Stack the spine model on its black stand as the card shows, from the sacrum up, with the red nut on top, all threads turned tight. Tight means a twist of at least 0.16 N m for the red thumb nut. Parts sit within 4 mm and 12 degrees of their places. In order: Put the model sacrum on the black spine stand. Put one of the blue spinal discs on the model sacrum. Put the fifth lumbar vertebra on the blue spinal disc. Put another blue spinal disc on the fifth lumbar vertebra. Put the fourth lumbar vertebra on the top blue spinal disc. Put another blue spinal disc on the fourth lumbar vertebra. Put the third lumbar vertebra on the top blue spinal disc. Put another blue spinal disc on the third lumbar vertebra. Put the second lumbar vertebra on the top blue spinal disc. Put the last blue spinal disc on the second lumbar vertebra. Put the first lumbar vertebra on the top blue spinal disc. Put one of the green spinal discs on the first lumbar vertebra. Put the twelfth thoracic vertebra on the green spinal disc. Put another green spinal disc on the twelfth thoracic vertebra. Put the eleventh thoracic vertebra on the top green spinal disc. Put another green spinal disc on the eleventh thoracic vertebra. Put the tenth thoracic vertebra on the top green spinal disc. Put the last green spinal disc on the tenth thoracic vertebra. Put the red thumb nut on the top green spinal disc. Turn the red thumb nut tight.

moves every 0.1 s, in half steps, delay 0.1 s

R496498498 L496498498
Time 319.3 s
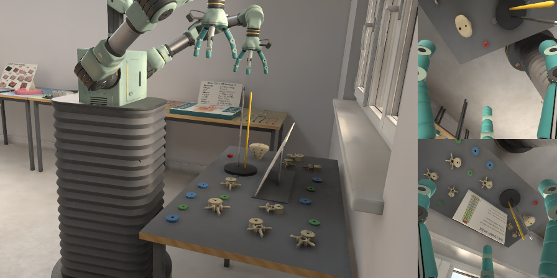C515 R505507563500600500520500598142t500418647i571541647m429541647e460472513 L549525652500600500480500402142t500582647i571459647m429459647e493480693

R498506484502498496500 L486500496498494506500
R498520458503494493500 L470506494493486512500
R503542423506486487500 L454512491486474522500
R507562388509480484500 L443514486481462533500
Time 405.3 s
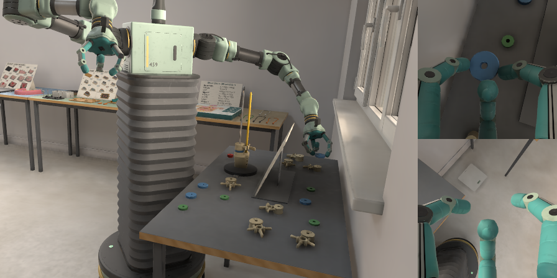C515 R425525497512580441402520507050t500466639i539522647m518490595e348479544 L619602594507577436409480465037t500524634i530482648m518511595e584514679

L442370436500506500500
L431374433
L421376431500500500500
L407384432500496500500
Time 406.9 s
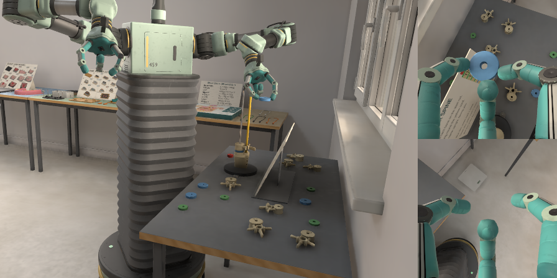C515 R425525497512580441402520507050t500466639i539522647m518490595e348479544 L547544556521577440418480446037t500524634i530482648m518511595e581482642

L339480494498474499500
L340480503498474499500
L342476513498476499500
L351470523500480500500
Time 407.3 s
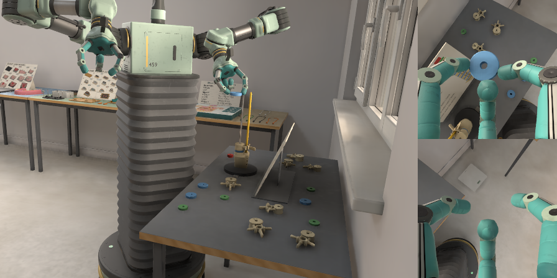C515 R425525497512580441402520507050t500466639i539522647m518490595e348479544 L521541555530577443427480435037t500524634i530482648m518511595e564471613

L367462532500484500500
L398462535500488500500
L432466532
L465478522
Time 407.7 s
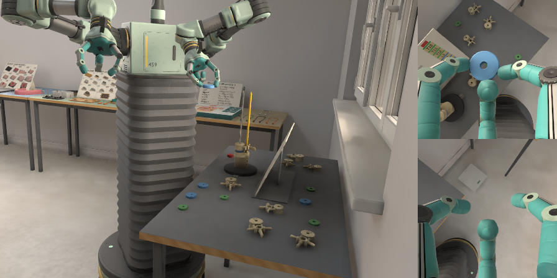C515 R425525497513580442402520507050t500466639i539522647m518490595e348479544 L497535559536576446434480427037t500524634i530482648m518511595e541463595

hold
L498496506
hold
hold
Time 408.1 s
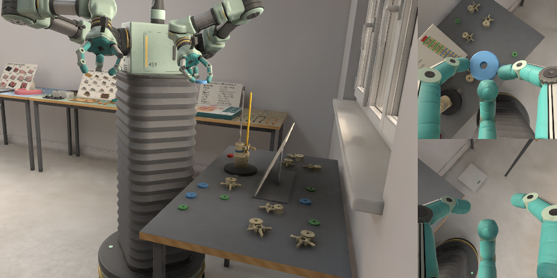C515 R425525497512580441402520507050t500466639i539522647m518490595e349479544 L493533561536576447435480427037t500524634i530482648m518511595e536461593

hold
hold
hold
L504498506
